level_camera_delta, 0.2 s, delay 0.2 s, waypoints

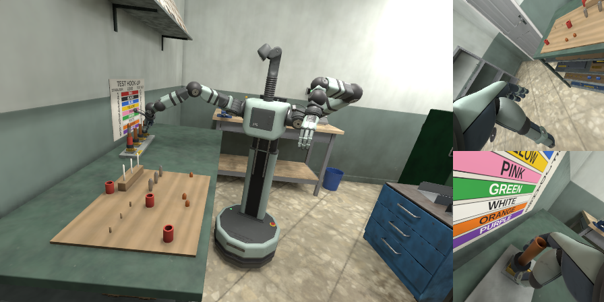R -511 387 1335, -32 95 -4, -8 1 100, 39, tips 7 14 103, 21 65 105, 5 66 105, -9 35 49. L 331 213 779, 0 100 0, 41 0 91, 81, tips 13 10 103, 18 -89 104, 3 -89 105, -11 -90 102. Base. Camera 455, 4 34 94, 99 -11 0

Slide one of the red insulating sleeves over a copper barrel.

R504429501500505500505t505497501i499503500m500502500r500499506 L500500500500500500500 B500500500
